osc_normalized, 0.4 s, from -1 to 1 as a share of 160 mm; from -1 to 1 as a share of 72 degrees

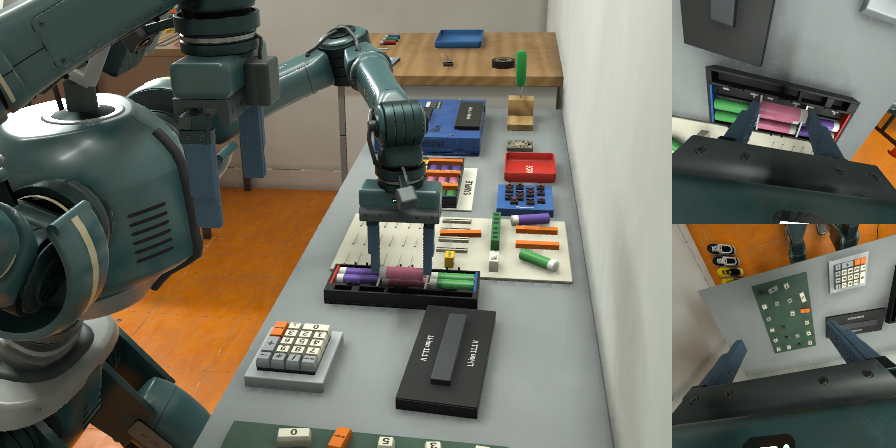R 319 -264 327, 0 0 -100, 0 100 0, 110. L 404 153 56, 0 -1 -100, -100 -2 0, 64. Base. Camera 564 -907 577, -21 89 -39, 98 22 -4

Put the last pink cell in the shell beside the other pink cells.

[0.000, 0.000, 0.000, 0.000, 0.000, 0.000, -1.00, 0.003, 0.000, -0.059, 0.000, 0.000, 0.000, 0.02, 0.000, 0.000, 0.000]
